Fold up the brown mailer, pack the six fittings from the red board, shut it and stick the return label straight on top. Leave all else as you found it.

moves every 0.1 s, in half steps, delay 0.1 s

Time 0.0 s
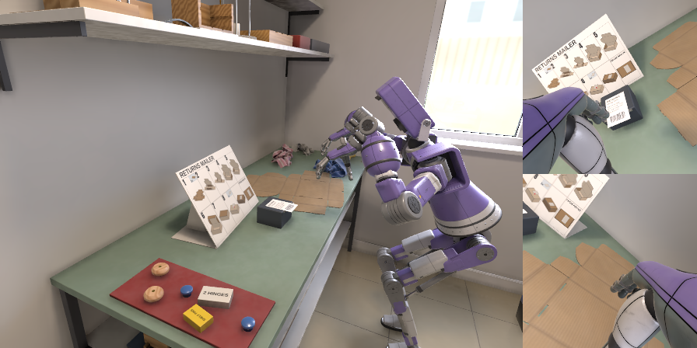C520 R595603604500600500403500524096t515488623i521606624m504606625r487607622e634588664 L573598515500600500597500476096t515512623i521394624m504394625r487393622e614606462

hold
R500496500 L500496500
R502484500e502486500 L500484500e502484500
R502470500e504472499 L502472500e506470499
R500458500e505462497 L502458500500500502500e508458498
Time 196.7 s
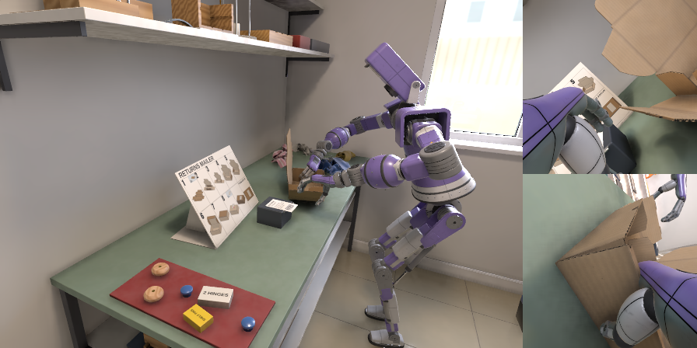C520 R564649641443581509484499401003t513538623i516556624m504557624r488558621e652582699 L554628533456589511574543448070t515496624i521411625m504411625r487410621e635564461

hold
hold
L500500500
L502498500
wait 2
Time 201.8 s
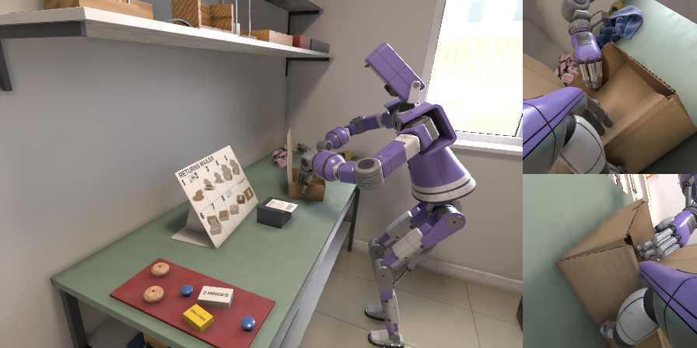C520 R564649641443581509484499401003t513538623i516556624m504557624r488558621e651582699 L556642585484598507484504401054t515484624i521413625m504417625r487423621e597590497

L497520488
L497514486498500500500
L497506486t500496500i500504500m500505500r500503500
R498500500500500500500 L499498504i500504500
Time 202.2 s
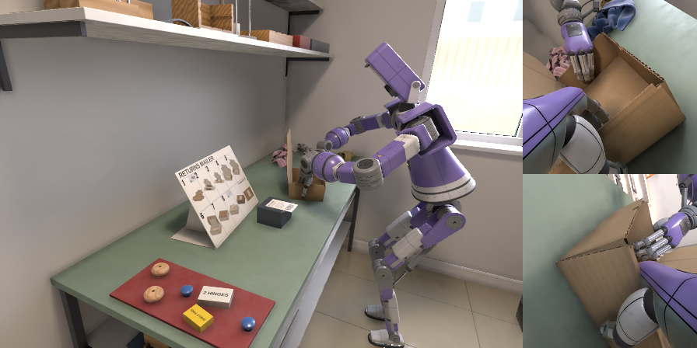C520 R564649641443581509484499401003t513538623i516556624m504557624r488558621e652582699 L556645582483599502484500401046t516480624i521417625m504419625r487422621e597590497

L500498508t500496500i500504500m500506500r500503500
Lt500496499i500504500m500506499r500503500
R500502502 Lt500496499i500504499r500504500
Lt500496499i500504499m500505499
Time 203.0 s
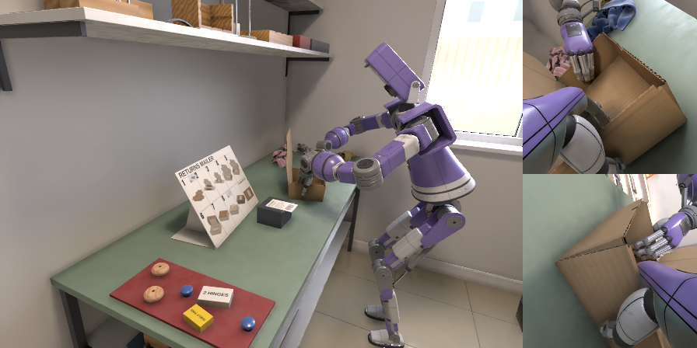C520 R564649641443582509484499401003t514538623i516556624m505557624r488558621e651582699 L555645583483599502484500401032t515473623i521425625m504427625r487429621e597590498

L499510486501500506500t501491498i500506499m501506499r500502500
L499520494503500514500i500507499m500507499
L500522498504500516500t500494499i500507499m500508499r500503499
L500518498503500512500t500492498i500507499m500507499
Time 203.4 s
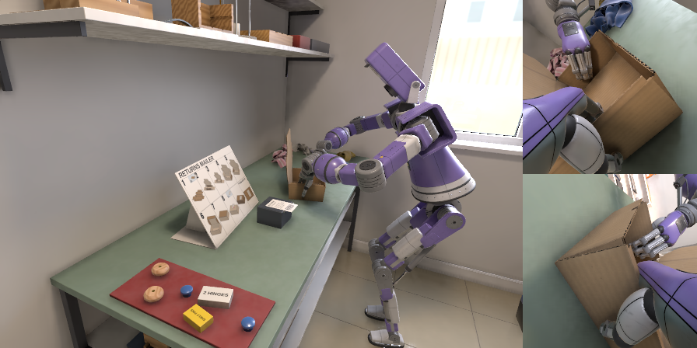C520 R564649641443582509484499401003t514538623i516556624m505557624r488558621e651582698 L555647582476597505483501401023t516468623i521429624m504431624r487431621e599591495

L500514498499500506500t501490497i500506499
Lt501489497i500506499m500505499
Lt501488497i500506499m500505499
L500508500t501487496m500505499r500501500
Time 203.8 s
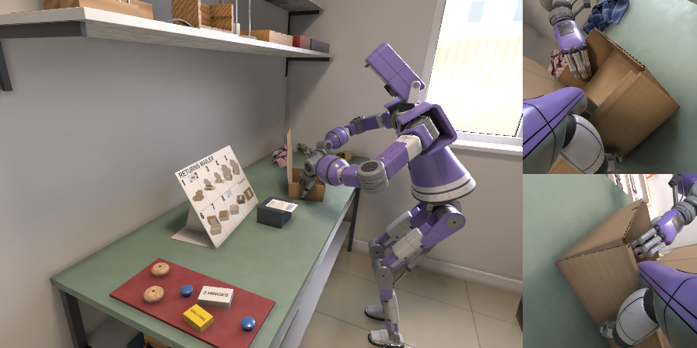C520 R564649641443582509484499401003t514538623i516556624m505557624r488558621e651582698 L555648581473596505483500401019t515466622i521432624m504433624r487432621e600591494

L500504500t502486496i500507499m500506499
L500500500t502485496i499507499m500506499
Lt502484495i499509498m500507498r500501500
L500500502t503482494i499510498m500509498
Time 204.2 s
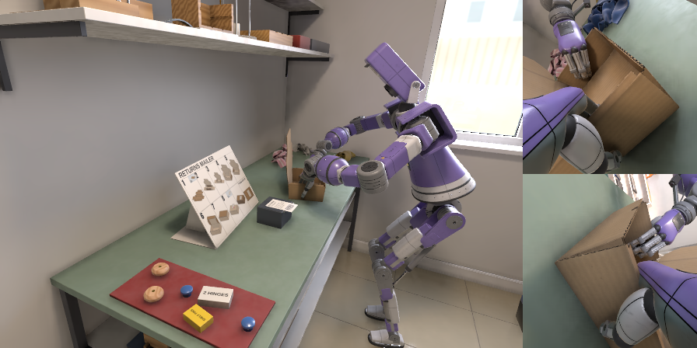C520 R564649641443582509484499401003t514538623i516556624m505557624r488558621e651582699 L555647581473596505483500401017t515465623i521433625m504434625r487433621e600591494

Lt503481493i500511497m500510497r500501500
Lt503480492i500512497r500502500
L500504502t503479492m501510497
Rt504533482r500497499 L500508500t503478491i500512496r500502500
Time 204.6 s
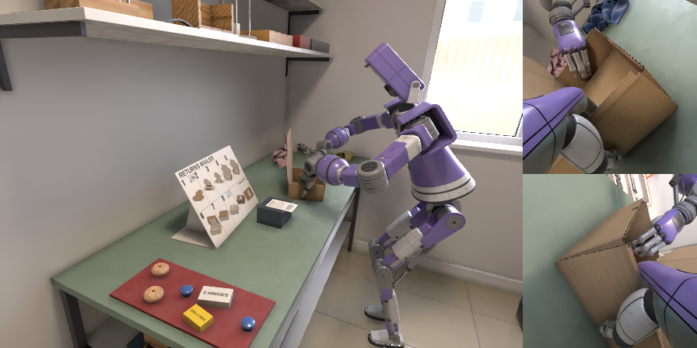C520 R564649641443582509484499401003t514538623i516556624m505557624r488558621e652582699 L555648581473596505483500401014t515464622i521435624m504436625r487435621e600591494

L500508500t504476490i500512496m501510496r500502500
L500508502t504476490i499513496m500510496
Lt504476490i499513496m500510496r500502500
Lt504476489m500510496r500503500
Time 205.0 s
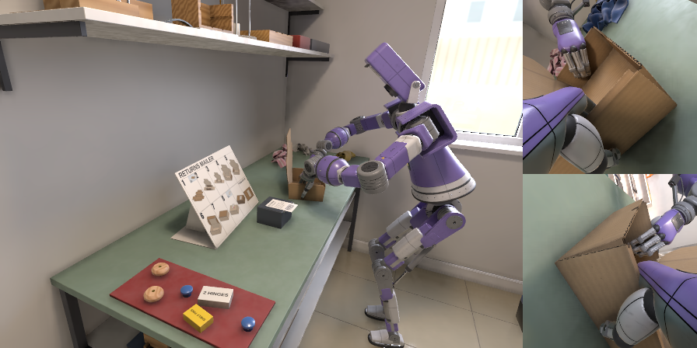C520 R564649642443582509484499401003t514538623i516556624m505557624r488558621e652582699 L555648581473596504483500401010t515462622i520437624m504438625r487437621e600591494

Lt505475488i500513495
Lt505474488m501510496r501503499
L501506504507498503500t505474488i500513495r501504499
L503508503518498508500t506474487i499513495m501510496
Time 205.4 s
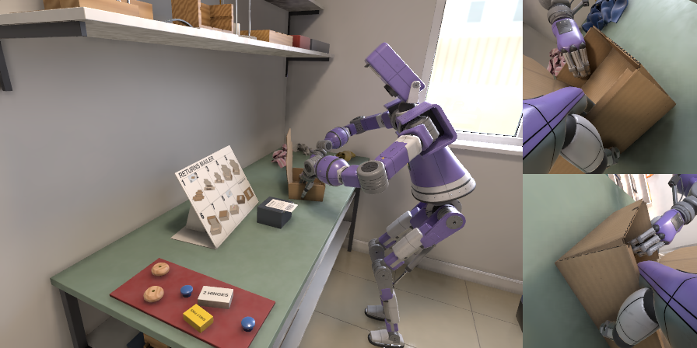C520 R564649642443582509483499401003t514538623i516556624m505557624r488558620e652582699 L555648581472596506484501401007t515461622i521439624m504439624r488439621e601591494

L504512501528498514500t506473487
L506514501533498517500t506472486i499513495m500510495r500505498
L504514501531498520500t506474487r500506498
L505514505521496520500t507474487m500511495
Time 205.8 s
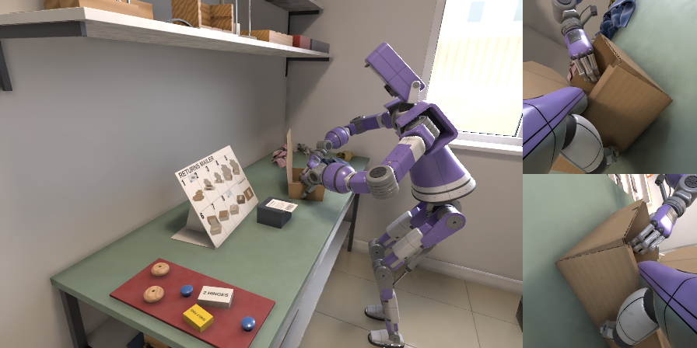C520 R564649642443582509483500401003t514538623i516556624m505557624r488557620e652582699 L555649580460589524484519403004t514459621i520441623m504439625r488437622e608594487

L504516507513496520500r501507497
L504518509509496521500t505473486i500512495m500509496r501506498
L506522507506496519500
L506524507506500515500t504472485
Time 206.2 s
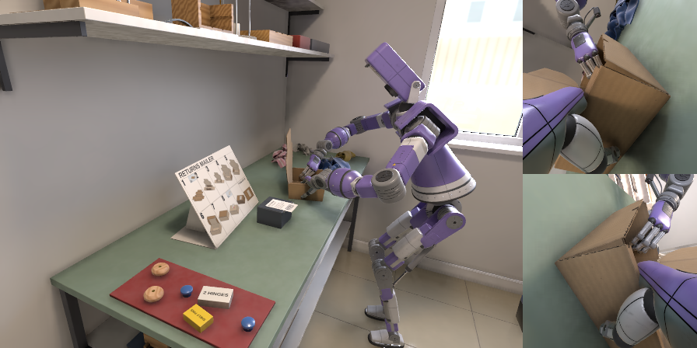C520 R565649642443582509483500401003t514538623i517556624m505557624r488557620e652582699 L555648581451583528486524404004t515460621i521442623m504440625r488437622e612596485

Lr500506498
hold
hold
L506524507503500514500t502482492i499506497m500505497r500504499
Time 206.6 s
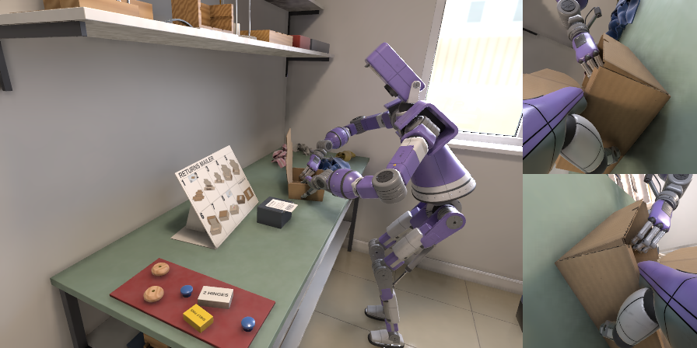C520 R565649642443582509483500401003t514538623i516556624m505557624r488557620e652582699 L555648581451582528486524404004t515460621i522443623m504440624r488437622e612596485

L506524509504500516500t500497499i500501500m500501500r500501500
Lt500501500i500499500m500499500r500499500
Lt500501500i500498500m500498500r500498500
hold
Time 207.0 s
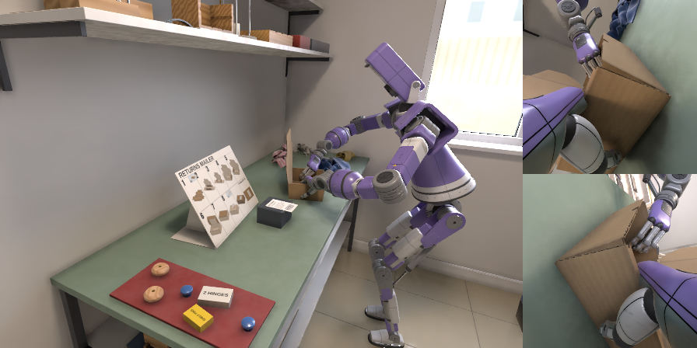C520 R565649642443582509483500401003t514538623i517556624m505557624r488557620e652582699 L554648582449581529485526404009t515465622i522442623m504440625r488437622e612596485

Lt500504502i500496503m500502501r500504500
Lt500504502m500503501r500506499
Li500499502m500504501r500506499
Li500505500m500505500r500506500
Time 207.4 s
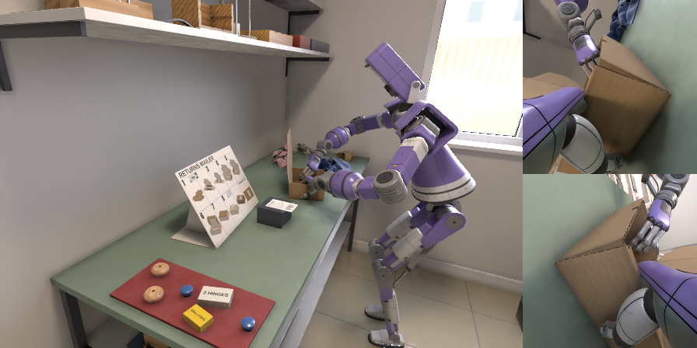C520 R565649642443582509483500401003t514538623i517556624m505557624r488557620e652582699 L555648582448580531484526405015t515470624i521438626m504441626r488440622e612596485

Li500506500m500506500r499500500
Li500506500m500506500r500499500
Li499506500m500501500
Li499506500m500500499
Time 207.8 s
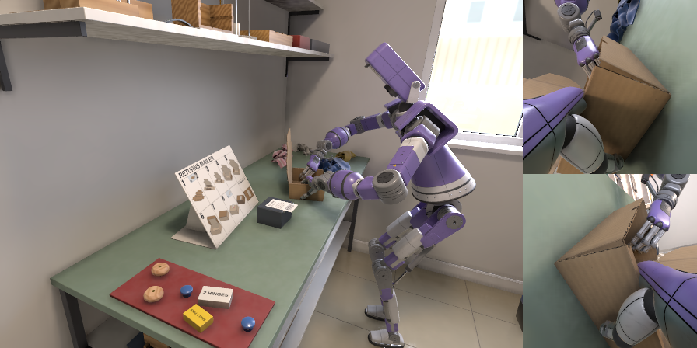C520 R564649642443582509483500401003t514538623i517556624m505557624r488557620e652582699 L555648582448580531484527405010t515471625i521445626m504445627r488440622e612596485

L502524498495498507500t502484496i499507497m500506497r500503499
Lt503470488i499514492m501511495r500505498
Lt505460480i499520488m501514493r500506498
Li499519489 E502499
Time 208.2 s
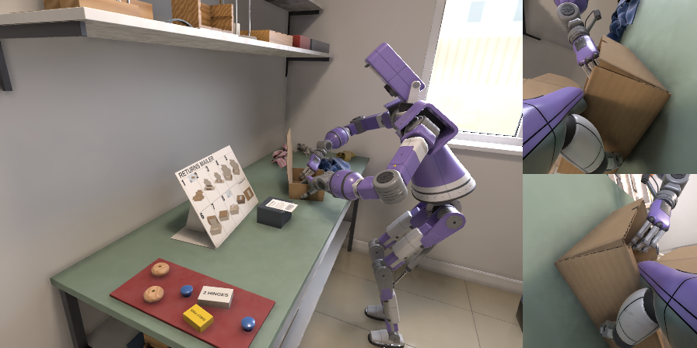C520 R564649642443582509483500401003t514538623i517556624m505557624r488557620e652582699 L555648582448580531484526405004t515466624i520448624m504446626r487442621e612596485

Li499520490m501515493r501505498 E517493
E545482
E579469
E610457
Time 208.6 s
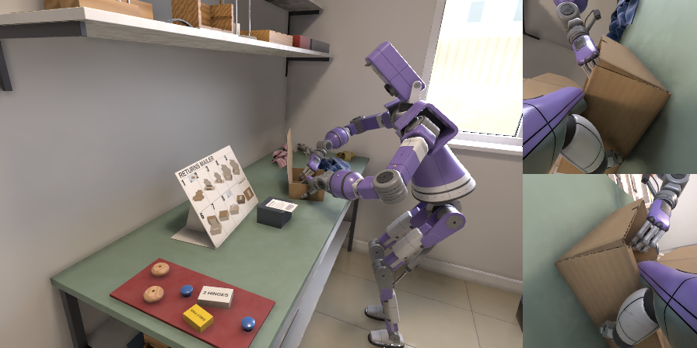C520 R564649642443582509483500401003t514538623i517556624m505557624r488557620e652582699 L555648582448580530484526405004t515466624i520448625m505446626r488442621e612596485

E630450
E636448
E627451
E604460
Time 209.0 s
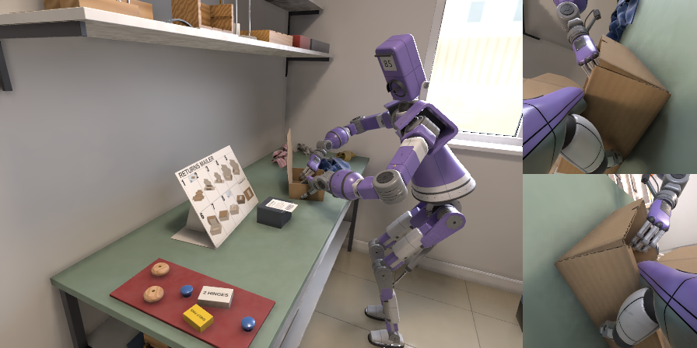C520 R564649642443582509483500401003t514538623i517556624m505557624r488557620e652582699 L555648582448580530484526405004t515466624i520448625m505446626r488442621e612596485

Rt503534481m500491496 L503524499 E570473
hold
hold
hold
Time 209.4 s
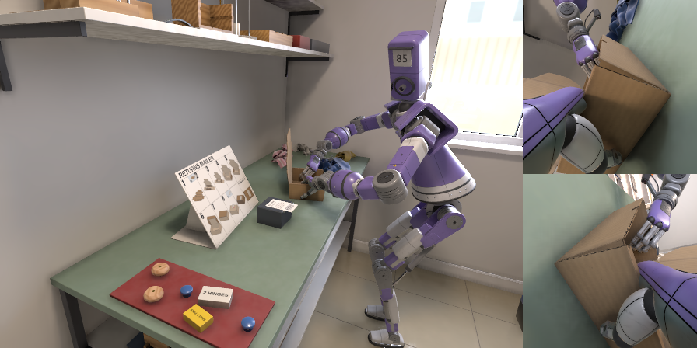C520 R565649642443582509483500401003t513538623i516556624m504557624r488557620e652582699 L555648582448580530484526405004t515466624i520448625m505446626r488442621e612596485

hold
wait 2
Rt504533482m501492496 Lt505464482i499519490m500514492
Rt501517493i502491496m500496498r500499500 Lt502482494i500509496m500507497r500502499
Rt500499500i500501500m499500500r500501500 Lt500501500i499500500m499500500r500499500
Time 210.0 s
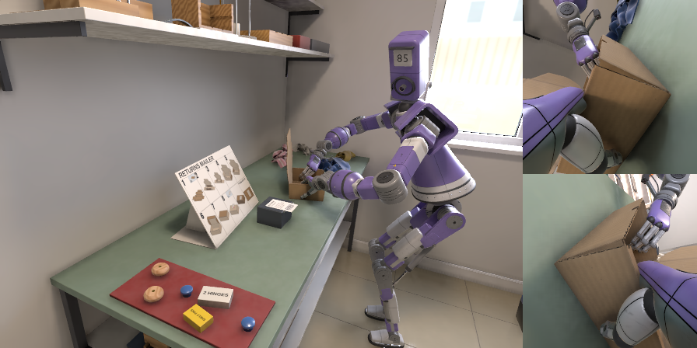C520 R565649642443582509483500401004t513537623i517556624m504557624r488557621e652582699 L555648582448580530484526405004t515466624i521448625m508446626r488442621e612596485

Rm500501500 Li499499500m498499500
Rt500499500i499502500m500502500r500502500 Lt500501500i499498500m499498500r500498500
Rt500500499i499503500m500503500r500503500 Lt500501500i500498500m500498500r500498500
Rt500499499i499504500m500504500r500504500 Lt500502500i500497500m500497500r500497500
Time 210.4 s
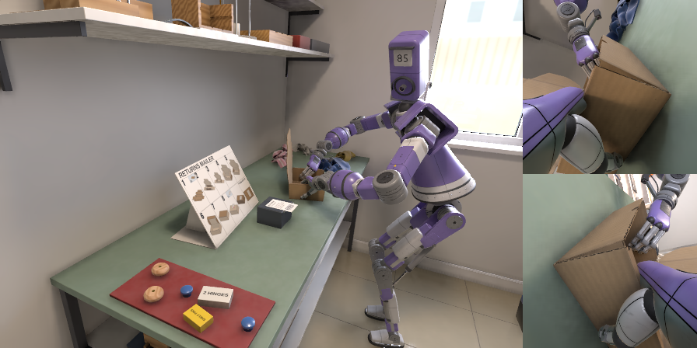C520 R564649641443581509484499401010t513533624i516558624m504559624r488559621e652582699 L555648582448580530484526405009t514469624i520446625m506444627r488439621e612597485

Rt501491500i501511501m500509501r500510501 Lt500508500i501489500m500489499r500491500
Rt502486500i501514501m500511500r500512501 Lt501513500i501484500m499487499r500489500
Rt502488501i503510501m500509501 Lt501509500i501486500m499487499r500489500
Rt501495501i502505501 Lt500503500r500495500
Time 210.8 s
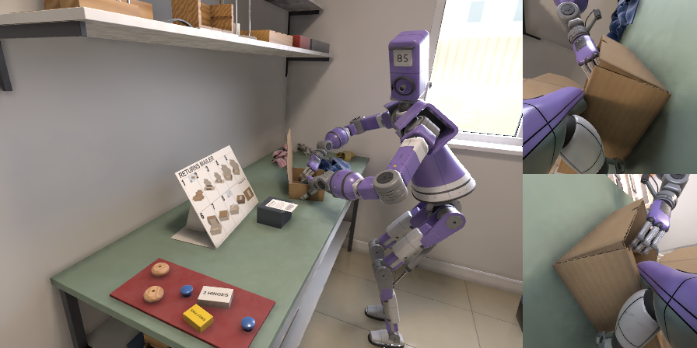C520 R564649641443581509484499401034t515521624i517571625m504570625r488571621e652582699 L555648582448580530484526405034t515480624i521431625m505431626r488428622e613597485

Ri503501501m500502501 Lt500499500i500497500
Rt500502500 Lt500498500m499500500r500501500
R497484503498502490500t500497500i502504500m500505500r500504500 L500508500491498498500t500503500i500495500m499496500r500497500
R496456502494504476500 L500484500484498485500t500504500r500496500e483490507
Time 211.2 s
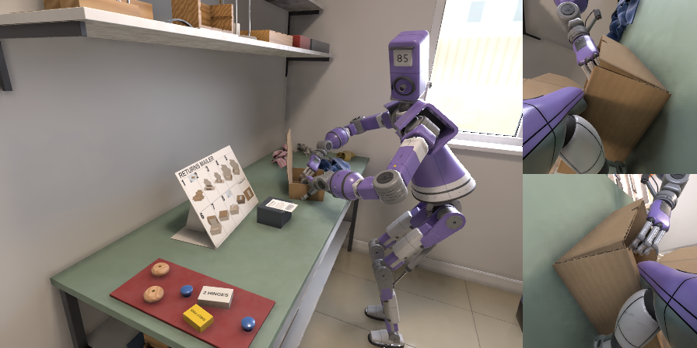C520 R564648641445583509483499401037t515521624i520573626m504573626r488573622e651582699 L555648582450582529485525404037t515479624i521427625m504427626r488427622e612597485

R493436502492506466500 L495458503480498480500e471478512
R494430500492506464500 L493440502479498476500e463470518
R494430500492506464500 L495438503480498471500e457468524
R496434499492506464500 L495440503479498470500
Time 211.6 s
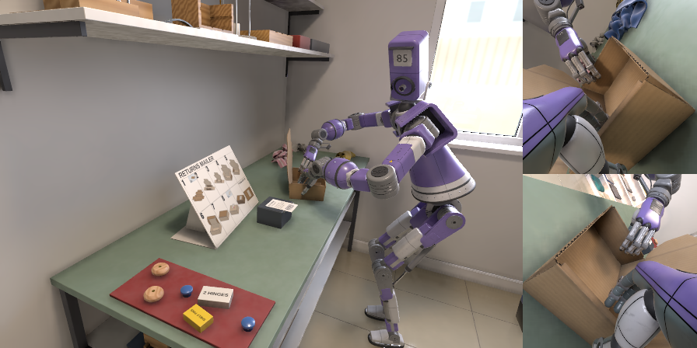C520 R564636642464593506479499402044t515517624i521576625m504576626r488576622e647576699 L555639582463591517489514402044t515483624i521424625m504424626r488423622e607593487

R503434508491512468500t500495500i500506500m500505500r500506500 L496434499481494470500t500506500i500495500m500494500r500495500
R515438519491520474500t500492500i500508500m500508500r500508500 L498426490484490470500t500508500i500492500m500492500r500492500
R531450531493528481500i500507500 L506426478494482476500
R543462539495534490500 L509426465505474486500
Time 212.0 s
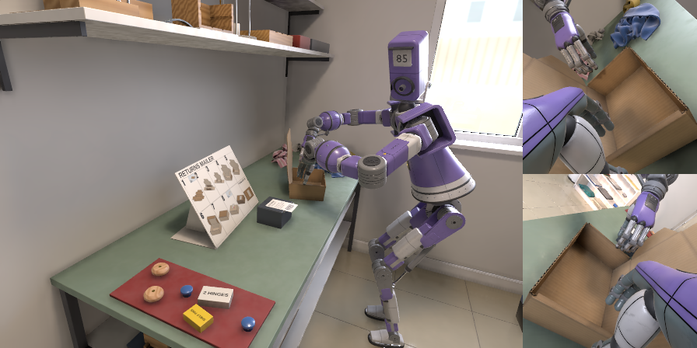C520 R567622644485599503468498405055t515512624i521582625m504582626r488583622e644570698 L555625581483599504496504400056t515488624i521418625m504418626r488417622e599586492

R549470544496536496500 L512432454511468491500
R549472544497536497500 L512436454512466495500
R548472546497536497500 L512438454514466496500
R549472547497536497500 L512436454514466496500
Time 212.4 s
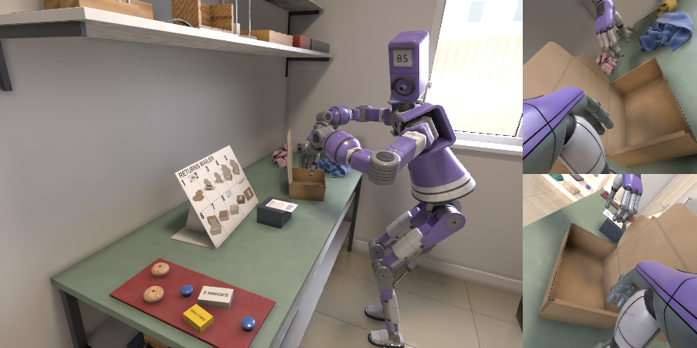C520 R579615655490599503441497419059t515510624i521584625m504584625r488584622e662565706 L558609570488599510524513404059t515490624i521416625m504416626r488415622e606577480

R542476537497530497500 L512446468511474497500e534492468
R527484524499520499500 L507464480507484498500e521542497
R517492517499514499500 L504474490506492500500e508596534
R515492516499512499500 L502480486504490498500e504638568
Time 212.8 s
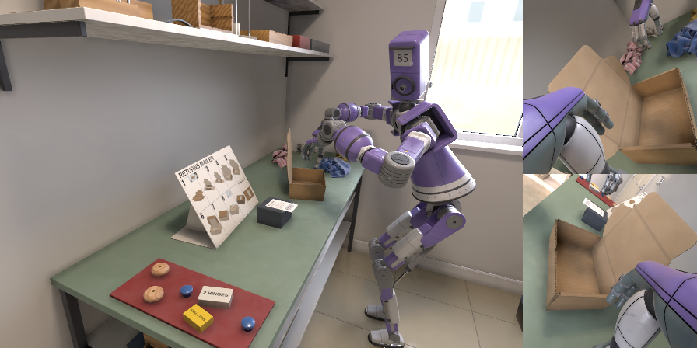C520 R585611661492600503428496431059t515510624i521584625m504584625r488584622e673562707 L560599565487598515537519409060t515491624i521416625m504416626r488415622e611584479

R516490515499512499500 L502482477504486498500e505628582
R518490516499514499500 L503482476504484498500e503596578
R527486524499520499500 L506466473505480497500e489584605
R540478536497528497500 L508452464508474497500e473580647
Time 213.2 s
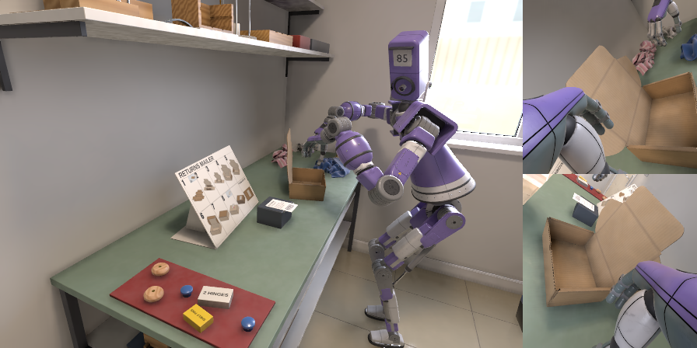C520 R590608665493600503420496440059t515510624i521584625m504584625r488584622e680560708 L561593560486597518548523415060t515491624i521416625m504416626r488415622e611608497

R546472544497534497500 L510462471507478495500e474546622
R549472547497536497500 Le485514559
R549472544497536497500
R548472543497536497500
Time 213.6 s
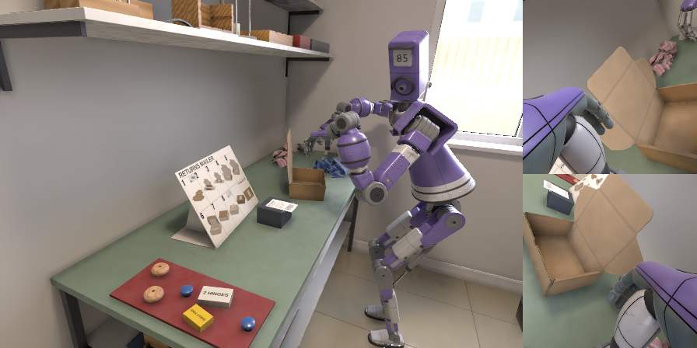C520 R600602675495600502407496463059t515510624i521584625m504584625r488584622e695556706 L562589556486597520557525421060t515491624i521416625m504416626r488415622e608614513

R548470546497536497500
R549472547497536497500e561496480
R549472547497536497500e560500478
R549472544497536497500e553502477
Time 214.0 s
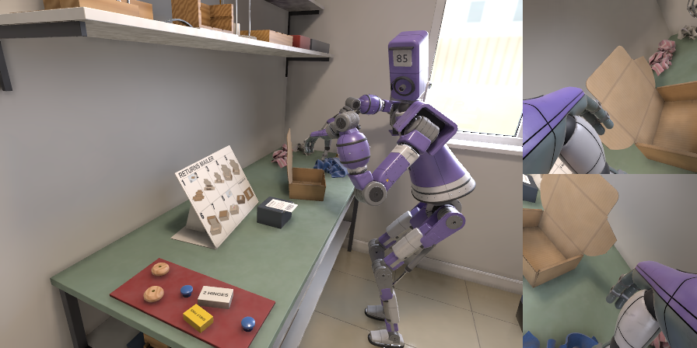C520 R609597683497600501401497486059t515510624i521584625m504584625r488584622e706555703 L562589556486597520557524421060t515491624i521416625m504416626r488415622e608614513

R551470545497536497500e552494474
R548472546497536497500e547494475
R534480534498526496500e530498484
R515492513
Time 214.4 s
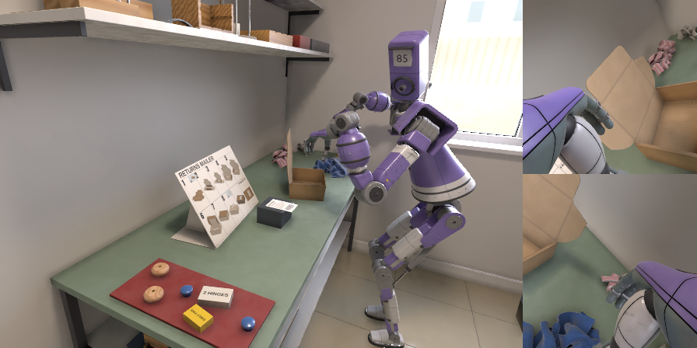C520 R620590693499600499401499514059t515510624i521584625m504584625r488584622e718554697 L562589556486597520556524421060t515491624i521416625m504416626r488415622e608614513

hold
R499502499500500500500
hold
hold
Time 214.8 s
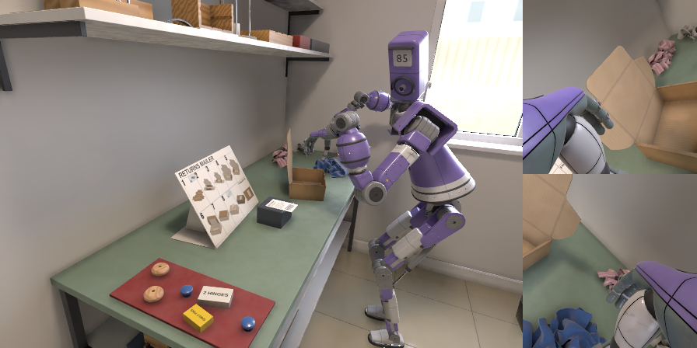C520 R621590693499600499401499515059t515510624i521584625m504584625r488584622e719554697 L562589556486597520556524421060t515491624i521416625m504416626r488415622e608614513

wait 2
B500502499
B500505497
B500508495
B499511493
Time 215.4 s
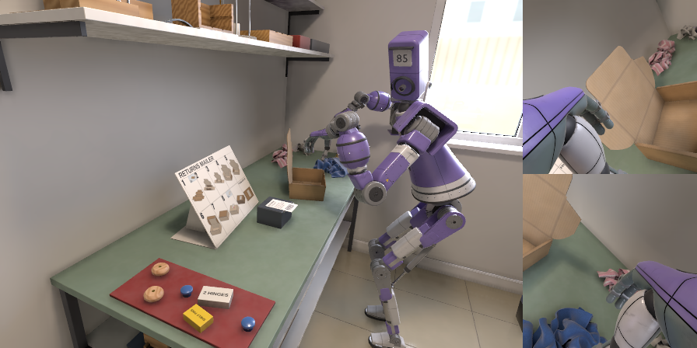C520 R621590693499600499401499515059t515510624i521584625m504584625r488584622e719554695 L562588556486597520556524421060t515491624i521416625m504416626r488415622e607614511

B499514491
B499517489
B499520487
B499522486
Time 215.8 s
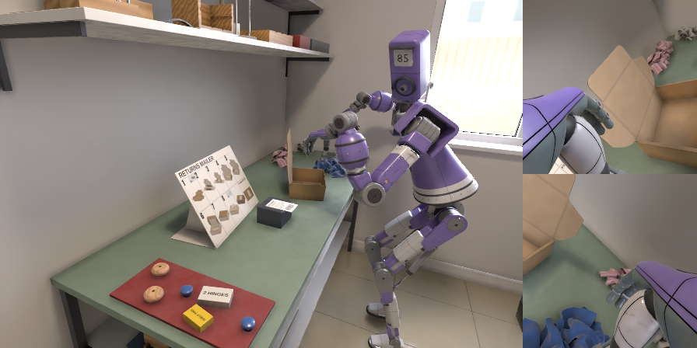C520 R623590689499600499402499517059t515510624i521584625m504584625r488584622e721554689 L560588554487597520554524419060t515491624i521416625m504416626r488415622e605614508

B499524485
B499527483
B499529482
B499531481
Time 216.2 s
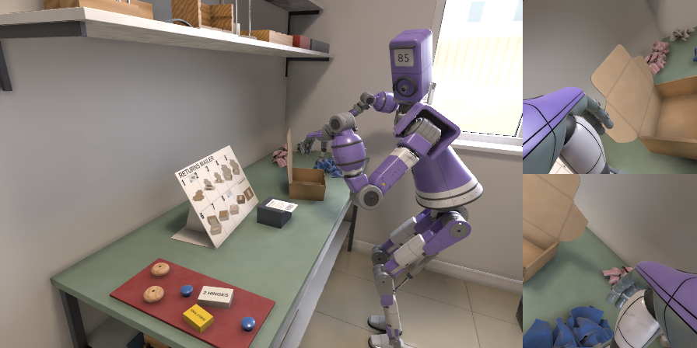C520 R627590680499600499403499523059t515510624i521584625m504584625r488584622e725554674 L557588549488597521550524417060t515491624i521416625m504416626r488415622e598614500

B498533479
L500500500 B498535477
B499535477
B499537477
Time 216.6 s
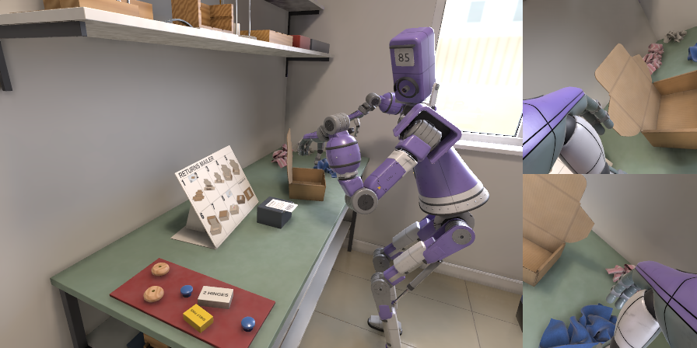C520 R630590669499600500404499529059t515510624i521584625m504584625r488584622e728554656 L552588542489597522544524414060t515491624i521416625m504416626r488415622e590614491

B498539476
B498540475
B499539475
B499540474
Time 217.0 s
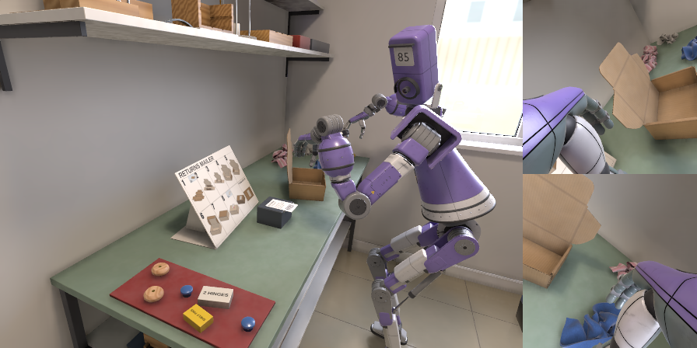C520 R634590656499600500407499536059t515510624i521584625m504584625r488584622e730554636 L547588535491597522538524411060t515491624i521416625m504416626r488415622e581614482

B499540475
B498540475
B498539475
B498539475
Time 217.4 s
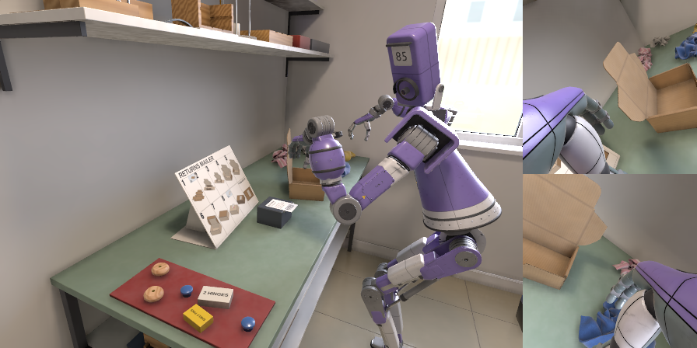C520 R636590643499600500410499543059t515510624i521584625m504584625r488584622e731554616 L540589529493597523531524408060t515491624i521416625m504416626r488415622e570614473

B499538476
B499538476
B499537477
B498534479
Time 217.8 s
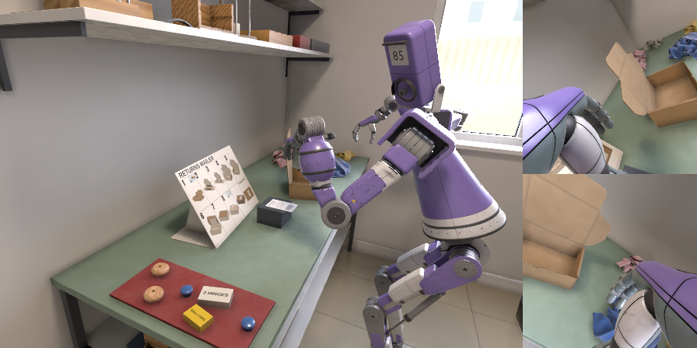C520 R638590632499600500412499548059t515510624i521584625m504584625r488584622e731554601 L535589525494597523525524406060t515491624i521416625m504416626r488415622e562614468

B498532480
B499531480
B499529481
B499527483
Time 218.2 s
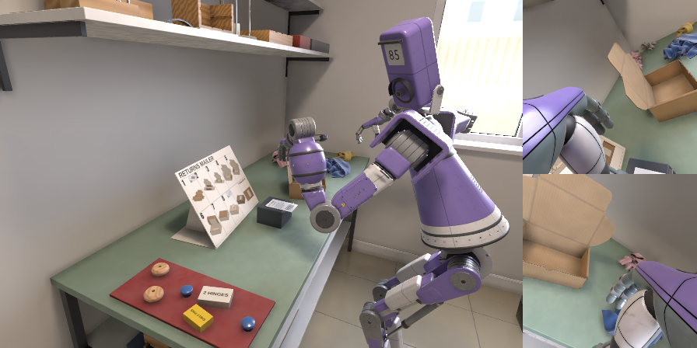C520 R639590621499600500416499554059t515510624i521584625m504584625r488584622e729554584 L529588520495597524519524405060t515491624i521416625m504416626r488415622e553614461

B499524485
B499522486
B499519488
B499516490
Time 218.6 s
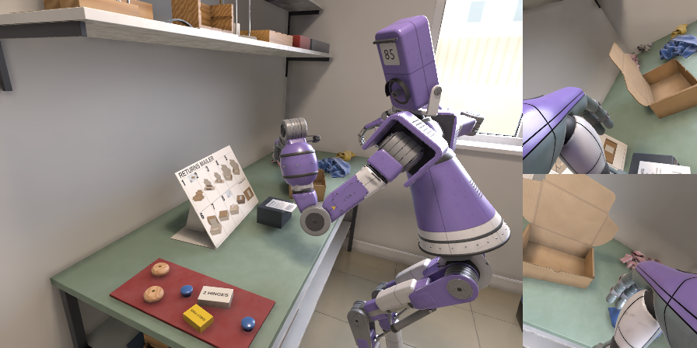C520 R639590612499600500419499558059t515510624i521584625m504584625r488584622e727554569 L524589517497597524514524404060t515491624i521416625m504416626r488415622e544614457

B499514491
B499511493
B500508495
B500505497
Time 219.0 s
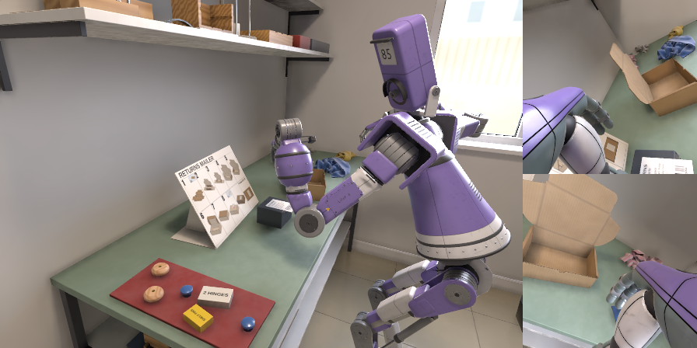C520 R638590607499600500420499560059t515510624i521584625m504584625r488584622e726554563 L521589515497597524512524404060t515491624i521416625m504416626r488415622e540614455

hold
hold
hold
R500506500 L500506500
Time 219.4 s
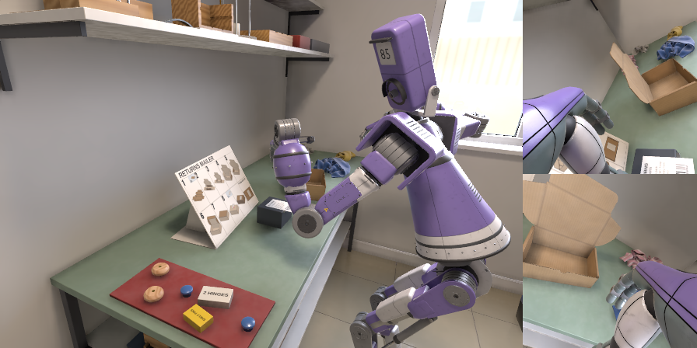C520 R638590607499600500420499560059t515510624i521584625m504584625r488584622e726554563 L521589515497597524512524404060t515491624i521416625m504416626r488415622e540614455

R498518500e499484494 L498518500e500516500
R500532500e498480489 L500532500e496534507
R500542500498500500500e497490487 L500544500499500498500e497546512
R500550500e494494488 L500550500e504552509
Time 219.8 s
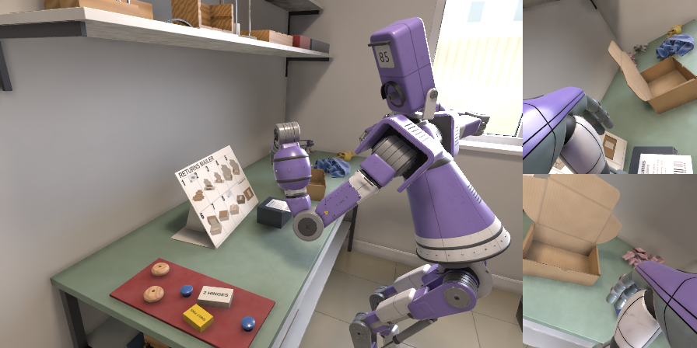C520 R638595607499600499420500560059t515510624i521584625m504584625r488584622e726552561 L521594515498597524512524404060t515491624i521416625m504416626r488415622e540620455

R500550500500500500500e494498488 L500552500e504552507
R500544500e494506490 L500546500e503548507
R502538500e494512490 L500538500e496542507
R500542500e494514492 L500540500e497542505
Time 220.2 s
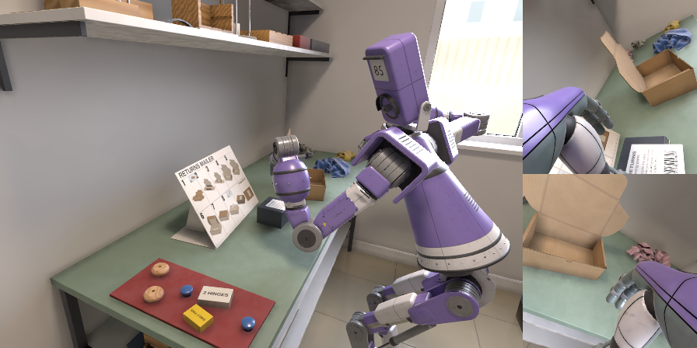C520 R638606607500600499420500560059t515510624i521584625m504584625r488584622e724553559 L521604515498597523512523403060t515491624i521416625m504416626r488415622e541631457

R500540500e494516492 L500540500e499542506
R500540500e494516492 L500540500e499542506
R500538500e492514492 L500538500e497540505
R500540500e492514492 L500540500e499542504
